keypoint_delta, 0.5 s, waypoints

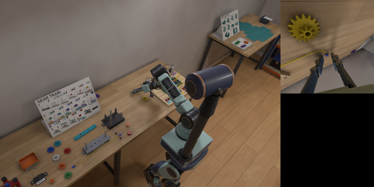R 73 1354 1372, -73 64 23, -51 -28 -81, 32. Base. Camera 1384, 7 71 70, 100 -9 0

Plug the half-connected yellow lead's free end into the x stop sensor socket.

R499501500484491474516509525 B500500500
